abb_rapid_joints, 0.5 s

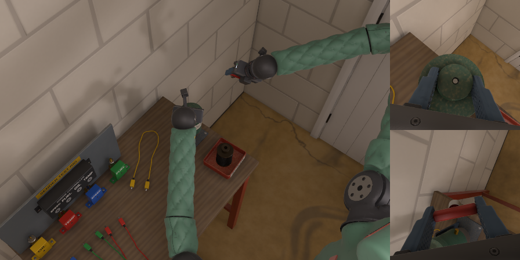R joints 34 109 -54 121 -126 46 -57, 576 -739 285, 53 -31 -79, -85 -21 -48, 55. L joints 61 -18 -70 65 -122 58 -9, 705 -578 211, 9 -68 -72, -99 -14 0, 46. Torso joints 795. Camera 425 311 1584, 15 -50 -85, -95 -30 1
T_ROB_R: MoveAbsJ [33.8,108.5,-53.9,121.2,-125.8,46.0,-57.0], vmax, fine, tool0;
T_ROB_R: g_MoveTo 55.0;
T_ROB_L: MoveAbsJ [60.8,-18.2,-70.2,65.1,-121.9,58.0,-9.1], vmax, fine, tool0;
T_ROB_L: g_MoveTo 45.7;
Set_torso [795.3];

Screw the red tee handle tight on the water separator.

T_ROB_R: g_MoveTo 45.2;
T_ROB_L: MoveAbsJ [60.5,-18.2,-70.5,64.8,-122.0,57.5,-9.3], vmax, fine, tool0;
T_ROB_L: g_MoveTo 35.6;
